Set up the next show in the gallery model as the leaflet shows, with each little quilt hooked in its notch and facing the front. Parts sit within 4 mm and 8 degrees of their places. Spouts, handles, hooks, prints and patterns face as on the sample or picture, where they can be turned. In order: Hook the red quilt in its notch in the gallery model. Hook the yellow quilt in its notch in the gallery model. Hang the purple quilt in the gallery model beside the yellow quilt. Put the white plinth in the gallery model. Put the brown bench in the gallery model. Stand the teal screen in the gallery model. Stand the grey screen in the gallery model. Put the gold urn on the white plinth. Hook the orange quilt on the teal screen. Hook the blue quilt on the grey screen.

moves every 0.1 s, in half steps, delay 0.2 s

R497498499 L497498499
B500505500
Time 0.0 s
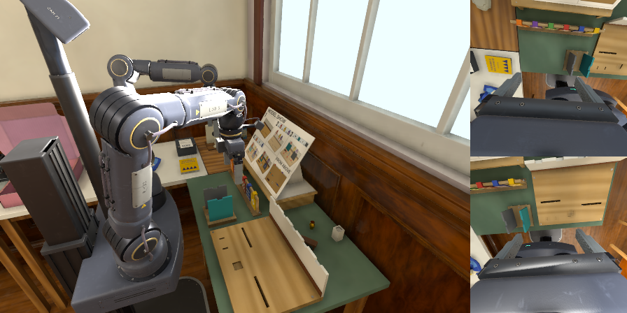C530 R494607412500600500530500404110e451536347 L473603488500600500530500404110e395537485

B500517500
B500530500
B500533500
B500525501
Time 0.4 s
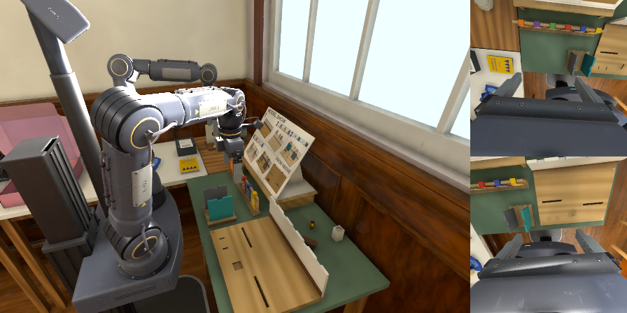C530 R492607417500600500529500404110e449536353 L471602493500600500530500404110e393537491

hold
R502500488
hold
hold
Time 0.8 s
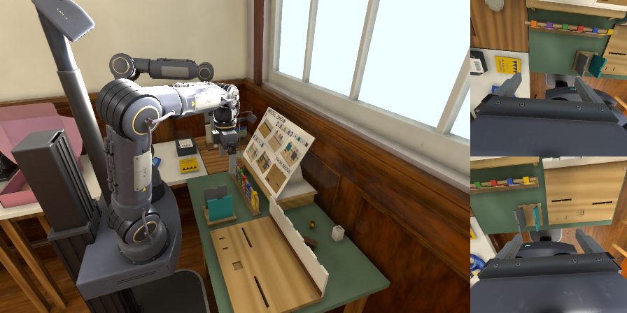C530 R489607425500600500530500405110e447536359 L469603501500600499530500405110e391537497

hold
hold
hold
hold
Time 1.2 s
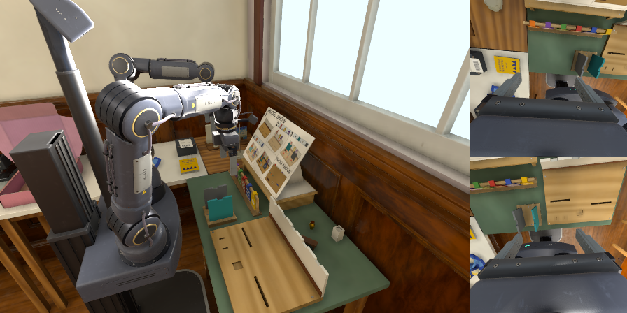C530 R490607424500600500530500405110e448536359 L469603500500600500530500405110e391537497

R502494510500496500460 L491498510
R506492525500492500460 L483498527
R509498542500482500460 L471500549
R511506552500474500500 L461500567
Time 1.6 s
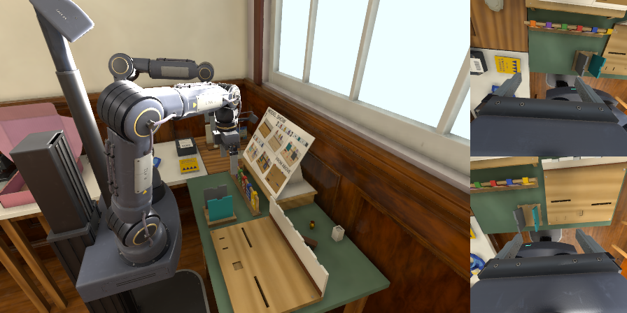C530 R490606425500600500531500405110e448536360 L468602502500600500530500405110e391537497

R512510554502468499460 L455498582
R512512549502464499460 L450498591
R512516545500464500460 L447498594
R512518545500464500466 L447498594
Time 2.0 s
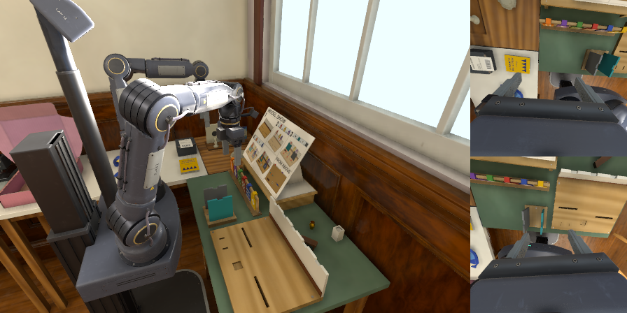C530 R493608436500600500549500413072e454537368 L460603517500600500530500405110e385537496

R514520548502464499500 L446498597
R514522548502462499500 L446500597
R512524549500464500500 L447500594
R512528549500464500500 L447498596
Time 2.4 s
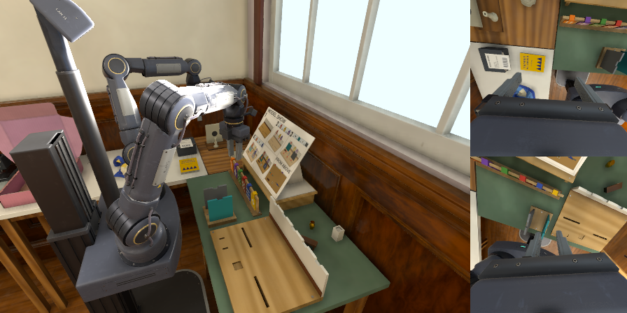C530 R496612446500600500570500429030e461540376 L449602537500600499530499405110e383537495

R512530549502462499500 L446498597
R514532548502462499500 L447498594
R513532547502464499500 L451498584
R513534547502464499500 L457498573
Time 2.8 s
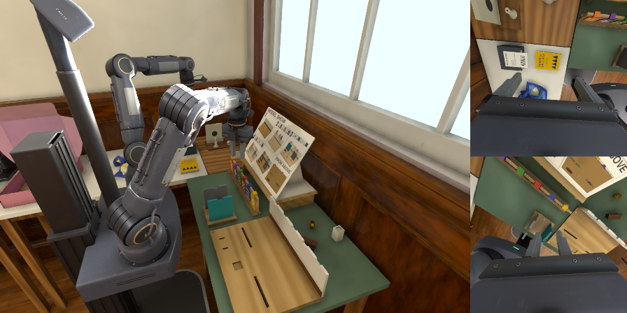C530 R499618457500600500587500451030e467544385 L438603557500600499530499405110e387537497

R512536545500464500500 L468498553
R512540543500464500500 L478498535
R511542541502462499500 L488498518
R510544539502462499500
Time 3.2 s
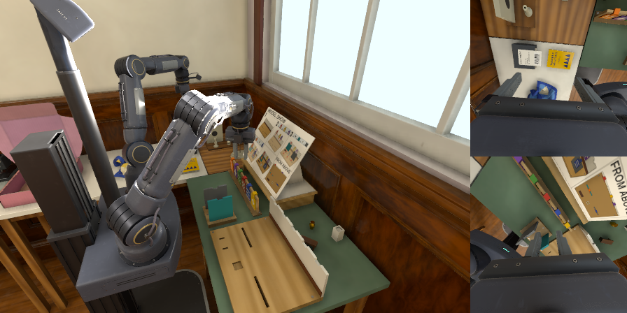C530 R502626467499600500597501475030e473551394 L430603571500600499530499405110e394539501

R509546535501464497500
R508548534502464499500
R508550529500464500500
R508556525500466500500
